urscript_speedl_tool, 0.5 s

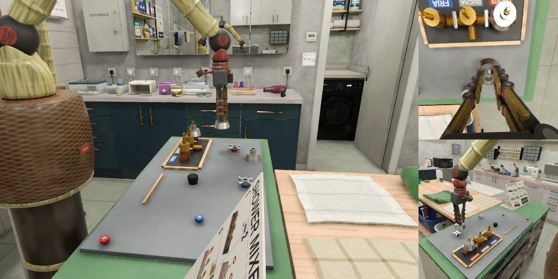R 44 266 1046, 2 100 0, 13 0 99, 21. Base. Camera 1307, -1 33 94, 100 2 0

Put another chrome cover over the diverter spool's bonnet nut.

speedl(in_tool([0.178, -0.059, -0.060, 0.00, 0.00, 0.00]), a=5)
rq_move(226)
set_base([0.000, 0.000, 0.000])
